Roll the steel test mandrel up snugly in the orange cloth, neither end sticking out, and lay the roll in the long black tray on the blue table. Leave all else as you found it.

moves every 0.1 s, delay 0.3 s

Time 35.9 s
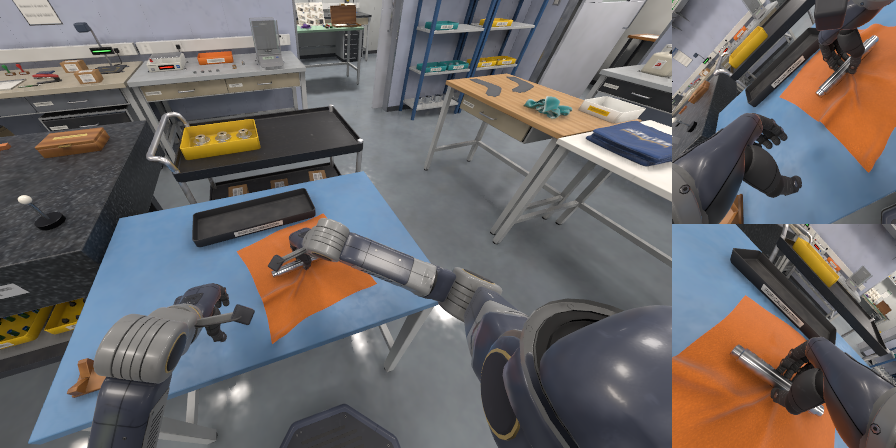C546 R482639350497600504447495585020t516527624i522562626m504562626r488561622l472557610e571612309 L445627304499600503528503404059t515490625i521416626m504416625r488415622l473414609e431632228

hold
R500500499m500492497r500497499
Rt501516495i499493497m500499498r500503500l499507501
Rt500497500i499509500m500511500r500510500l498515502
Rt499484500i500520500m500520500r500521500l500523500
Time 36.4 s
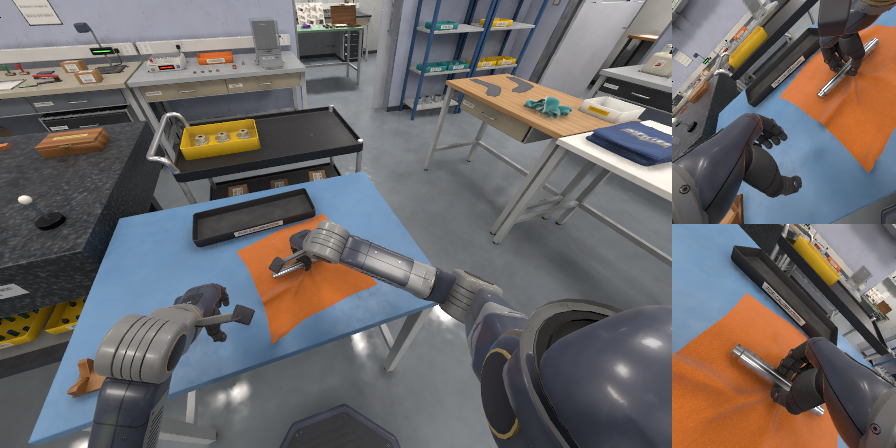C546 R482640350497600504447495584020t516527624i522562626m504562626r488561622l472557610e571612309 L445627304499600503528503404059t515490625i521416626m504416625r488415622l473414609e431633228

Rt499480500i500520499m500518500l501518499
Ri500513500m500511500r500512499l501513498
Rt500494500i500504500l501507499
Rt500499500
hold
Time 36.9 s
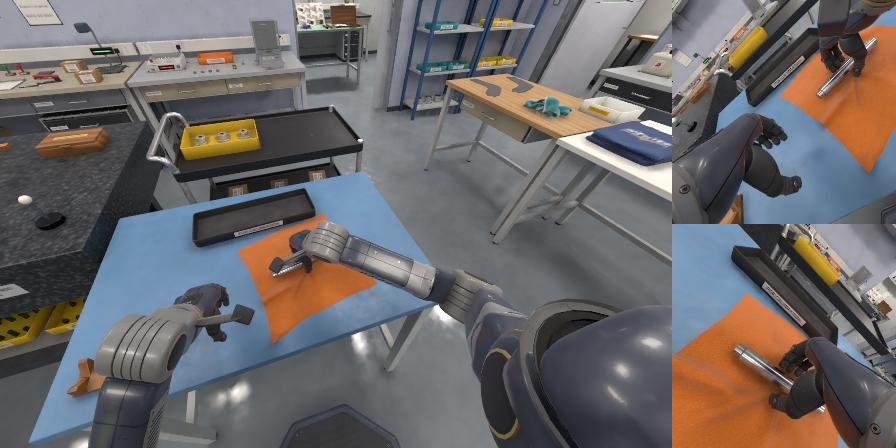C546 R481640350497600504447495584050t515515625i521580626m504580626r488580622l471579610e571612309 L445627304499600503528503404059t515490625i521416626m504416625r488415622l473414609e431633228

hold
hold
R500492499
R501484499
R504478498
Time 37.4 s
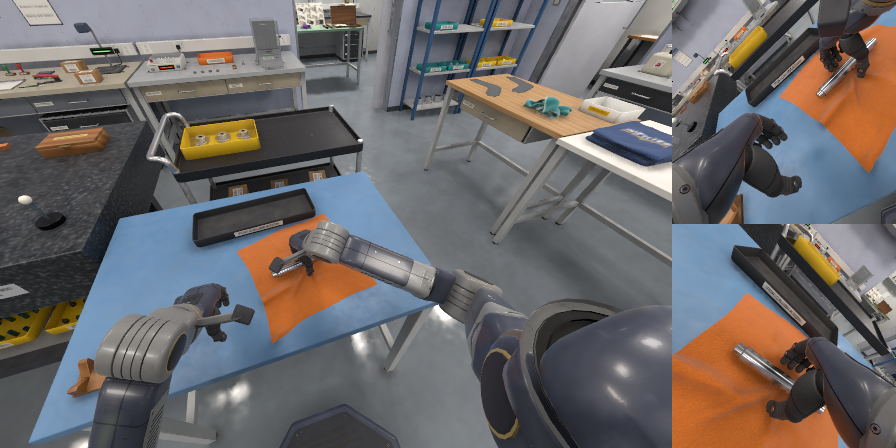C546 R481640350497600504447495584059t515509624i521584626m504583626r488584621l472586609e571612309 L445627304499600503528503404059t515490625i521416626m504416625r488415622l473414609e431633228

R510477497 L502500500
R526486494e520498494 L510502502500498500500
R541498491499499500500e533505480 L520506504500497500500
R548505489499498499500e537510469 L530509506500496500500
R548507488499498499500e536509463 L535511508500494500500
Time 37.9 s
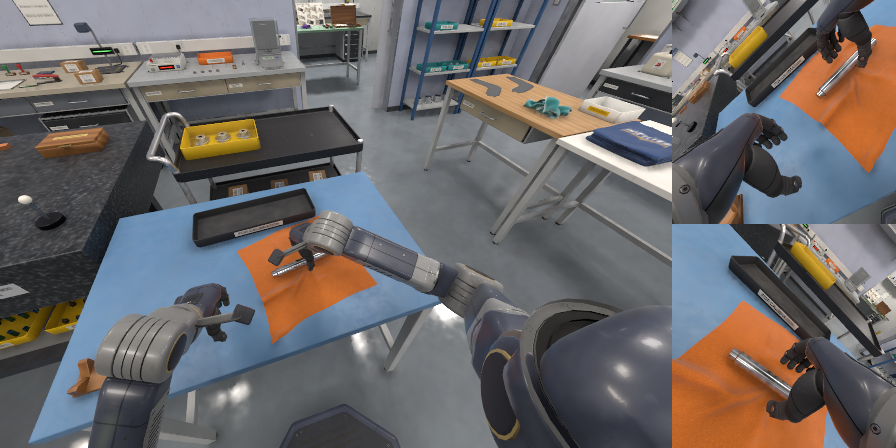C546 R484632350497600504447495584059t515509624i521584626m504583626r488585621l472586609e572610311 L445627305499600503528503404059t515490625i521416626m504416625r488415622l473414609e431632228

R547507488499498499500 L537512509500494500500
R545507489499498499500 L536513509500494500500
R539505491499498499500 L531511507500494500500
R530504492 L524507505500496500500
R516502495 L513503502
